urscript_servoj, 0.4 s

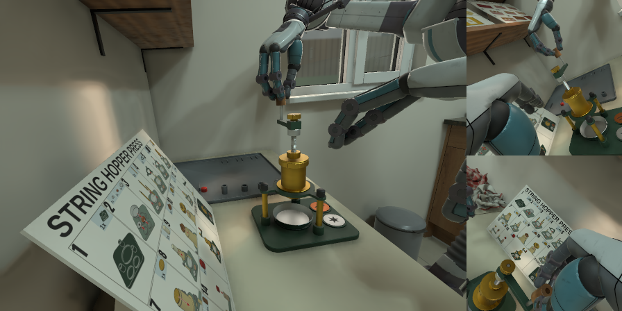R joints 139 53 -115 127 77 -52 48, 603 -108 329, 1 -1 -100, 85 52 0, 12, tips 21 40 153, 34 71 154, 9 74 154. L joints -19 110 14 133 44 2 41, 536 192 235, 26 -36 -90, -51 73 -45, 119, tips 21 14 152, 30 -130 154, 6 -130 154. Torso joints 515. Base. Camera 742 435 344, -1 -95 -30, -100 4 -7
servoj([2.4206, 0.9319, -2.0110, 2.2146, 1.3417, -0.9115, 0.8460]) # right
rq_move(229) # right
set_thumb([0.021, 0.040, 0.153]) # right
set_index([0.034, 0.071, 0.154]) # right
set_middle([0.009, 0.074, 0.154]) # right
servoj([-0.3251, 1.9225, 0.2503, 2.3235, 0.7693, 0.0407, 0.7102]) # left
rq_move(0) # left
set_thumb([0.021, 0.014, 0.152]) # left
set_index([0.030, -0.130, 0.154]) # left
set_middle([0.006, -0.130, 0.154]) # left
set_torso([0.515])
set_base([0.000, 0.000, 0.0000])

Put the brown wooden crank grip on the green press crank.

servoj([2.4086, 0.9332, -2.0141, 2.2164, 1.3239, -0.9067, 0.8525]) # right
rq_move(254) # right
set_thumb([0.022, 0.053, 0.149]) # right
set_index([0.032, 0.065, 0.152]) # right
set_middle([0.008, 0.068, 0.152]) # right
servoj([-0.3260, 1.9226, 0.2509, 2.3233, 0.7694, 0.0407, 0.7102]) # left
set_thumb([0.021, 0.013, 0.152]) # left
set_base([0.000, 0.000, 0.0002])
